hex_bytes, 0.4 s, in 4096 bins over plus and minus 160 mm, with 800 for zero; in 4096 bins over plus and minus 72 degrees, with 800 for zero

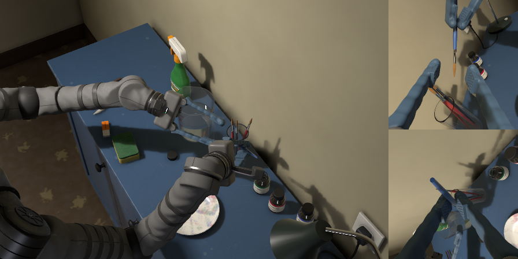R 106 1054 802, 42 56 71, 6 76 -64, 6. L 38 1091 890, 89 18 -42, -41 73 -56, 44. Camera 2131, -1 77 64, 100 2 0

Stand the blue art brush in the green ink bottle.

8C57ECA7166B770514FF06B97F85F4687559878313
